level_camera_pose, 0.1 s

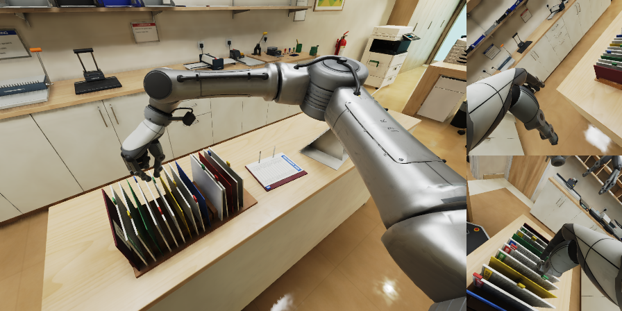R -215 360 374, 2 100 3, -79 3 -61, 0, tips 17 39 135, 17 62 136, 7 47 81, -11 43 71. L -573 209 158, 0 100 0, 25 0 -97, 104, tips 9 10 133, 25 -112 135, 6 -113 135, -11 -113 131. Base. Head -14 38. Camera 587, 0 62 79, 100 0 0
R446590344502600503421503439000t500500500i500500500m500500500r500500500 L357552289500600500525500403104t500500500i500500500m500500500r500500500 B500500500 E500500

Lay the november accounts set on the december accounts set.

R438596339500600500419500441000t500501500r500500501
